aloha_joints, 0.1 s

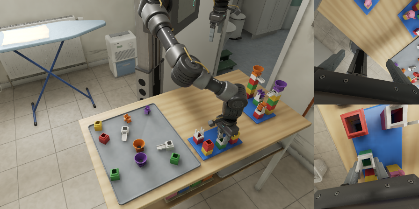R joints 67 37 -93 64 -67 -10 57, 559 -372 74, 0 0 -100, -86 52 -1, 38. L joints 122 -4 -97 126 -63 21 -137, 315 -11 412, 0 0 -100, 0 -100 0, 110. Torso joints 917. Base. Camera 657 -1144 953, -39 62 -68, 85 53 1
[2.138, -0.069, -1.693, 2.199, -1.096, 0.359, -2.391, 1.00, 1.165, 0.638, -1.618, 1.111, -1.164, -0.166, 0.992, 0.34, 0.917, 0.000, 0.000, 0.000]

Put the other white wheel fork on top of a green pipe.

[2.138, -0.069, -1.694, 2.194, -1.097, 0.362, -2.396, 1.00, 1.160, 0.639, -1.618, 1.112, -1.156, -0.167, 0.991, 0.26, 0.917, 0.000, 0.000, 0.000]
